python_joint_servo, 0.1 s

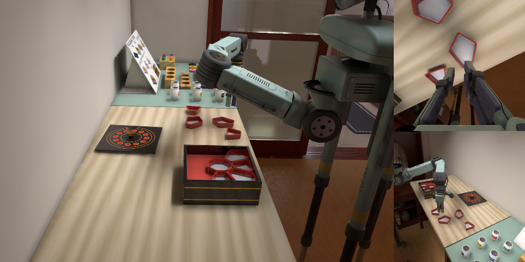R joints 10 109 84 104 70 97 -82, 443 -411 114, 5 10 -99, -54 -83 -11, 18. Torso joints 579. Base. Camera 650 952 621, -5 -90 -43, -100 3 4
arm.servo_j([0.179, 1.905, 1.464, 1.810, 1.226, 1.699, -1.433])
arm.gripper.move(0.018)
torso.move(0.579)
base.move(0.000, 0.000, 0.000)

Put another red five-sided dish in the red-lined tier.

arm.servo_j([0.253, 1.852, 1.537, 1.782, 1.314, 1.639, -1.363])
